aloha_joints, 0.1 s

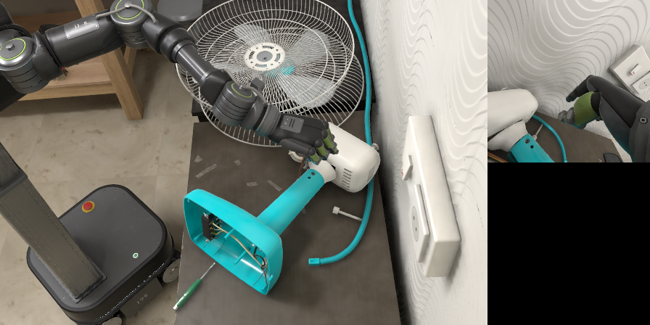R joints 96 18 -81 79 -46 40 119, 393 -697 200, 22 -29 -93, 42 -83 36, 16, tips 16 28 113, 18 70 113, 6 50 71, -12 46 63, -26 44 58. Torso joints 739. Camera -128 -1172 1102, 34 51 -79, 72 -69 -13
[1.677, 0.315, -1.413, 1.384, -0.802, 0.705, 2.075, 0.19, 0.016, 0.028, 0.113, 0.018, 0.070, 0.113, 0.006, 0.050, 0.071, -0.012, 0.046, 0.063, -0.026, 0.044, 0.058, 0.739]

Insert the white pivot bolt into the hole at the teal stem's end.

[1.645, 0.398, -1.485, 1.246, -0.900, 0.790, 1.999, 0.19, 0.017, 0.029, 0.113, 0.018, 0.072, 0.113, 0.006, 0.050, 0.070, -0.012, 0.046, 0.064, -0.026, 0.044, 0.058, 0.738]
